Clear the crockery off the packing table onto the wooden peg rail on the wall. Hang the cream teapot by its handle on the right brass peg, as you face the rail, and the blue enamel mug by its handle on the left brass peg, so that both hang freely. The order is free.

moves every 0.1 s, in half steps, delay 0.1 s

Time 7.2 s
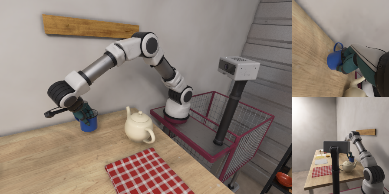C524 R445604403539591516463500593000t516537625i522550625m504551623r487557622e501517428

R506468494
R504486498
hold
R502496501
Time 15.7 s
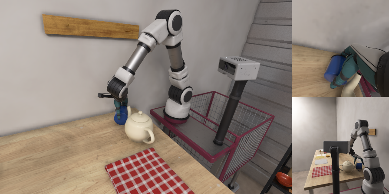C524 R477610442508599513498487599096t515488623i521602625m504606625r488607622e527492448

Ri500504498
Rt500511502i500498500m500495500r500495500
Ri500497500
Rt500509501i500502499m500495500r500495500
Rt500506500i500506498m500495500r500495500
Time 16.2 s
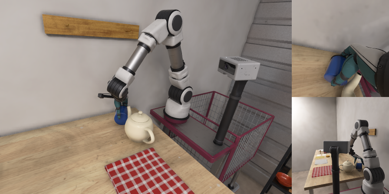C524 R477609442508599513498487599088t515497624i521597627m504602625r488602622e527492448

Rt500499500m500495500r500495500
Rt500499500m500495500r500495500
Rm500495500r500495500
Rm500495500r500495500
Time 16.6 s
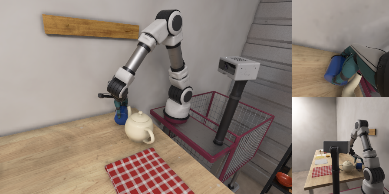C524 R477610442508599513498487599086t515497624i521600626m504596625r488596622e527492448

Rm500495500r500495500
Rm500495500r500495500
Rm500495500r500499500
Rm500495500
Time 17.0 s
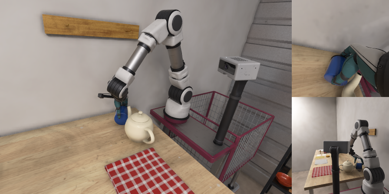C524 R477610442508599513498487599083t515497624i521600626m504589625r488590621e527492448

Rm500495500r500501500
Rm500495500
Rm500495500
Rm500495500
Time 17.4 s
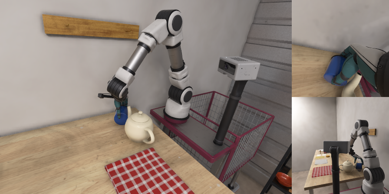C524 R477610442508599513498487599080t515497624i521600626m504584625r488591621e527492448

Rm500495500
Rt500506501i500501500m500499500r500499500
Rt500519501i500494501m500497499r500497500
Rt501531499i500487502m500494498r500496500
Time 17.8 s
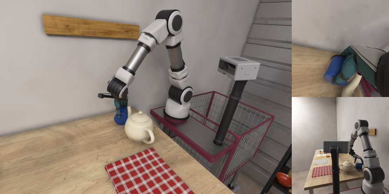C524 R477610442508599513498487599077t515499624i521600626m504580625r488591621e527492448

R500498500t501532498i500485502m500489497r500494500
R493494496t500532497i500486502m500487498r500494500
R485490494r500494500
R474486490r500495500
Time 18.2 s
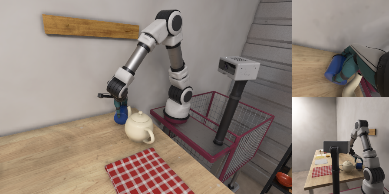C524 R475609441508599513498487599069t516503625i521595627m504578624r488587621e526492447

R465480485r500495500
R462470478
R462462474
R462454469
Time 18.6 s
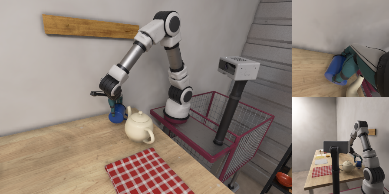C524 R469606438508599513498487599068t516503625i521594627m503577624r488585621e524494446

R462450466
R470456471
R481470480t499533497m501491499r500496500
R492482491
